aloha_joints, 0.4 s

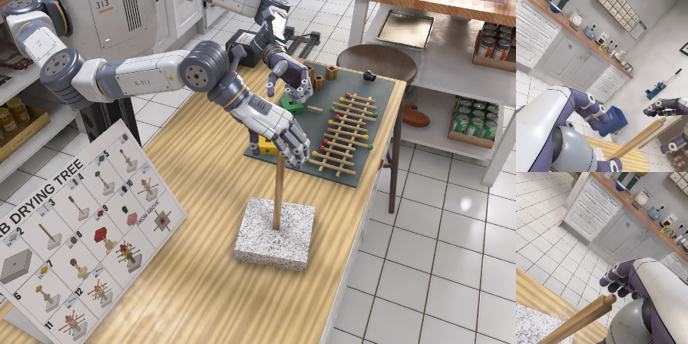R joints 92 14 -64 43 69 -61 4, 806 -106 277, 17 7 -98, 91 38 18, 80, tips 15 -1 124, 21 95 125, 4 94 125, -12 95 122, -28 94 107. L joints 60 42 -60 105 16 -32 135, 675 63 265, 41 -90 -16, -91 -40 -4, 44, tips 15 -18 124, 23 -77 125, 7 -76 125, -10 -40 66, -21 -39 60. Torso joints 695. Base. Camera 1229 -622 882, -48 52 -70, 73 68 1
[1.042, 0.738, -1.044, 1.830, 0.283, -0.563, 2.357, 0.46, 0.015, -0.018, 0.124, 0.023, -0.077, 0.125, 0.007, -0.076, 0.125, -0.010, -0.040, 0.066, -0.021, -0.039, 0.060, 1.599, 0.252, -1.124, 0.759, 1.200, -1.072, 0.071, 0.84, 0.015, -0.001, 0.124, 0.021, 0.095, 0.125, 0.004, 0.094, 0.125, -0.012, 0.095, 0.122, -0.028, 0.094, 0.107, 0.695, 0.000, 0.000, 0.000]

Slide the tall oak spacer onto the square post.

[1.382, 1.074, -1.247, 1.982, 0.851, -0.468, 2.056, 0.46, 0.015, -0.017, 0.124, 0.023, -0.077, 0.125, 0.007, -0.076, 0.125, -0.010, -0.040, 0.065, -0.022, -0.039, 0.060, 1.699, 0.296, -1.119, 0.843, 1.166, -1.209, 0.202, 0.84, 0.016, -0.001, 0.124, 0.021, 0.095, 0.125, 0.004, 0.094, 0.125, -0.012, 0.094, 0.122, -0.028, 0.095, 0.107, 0.694, 0.000, 0.000, 0.000]
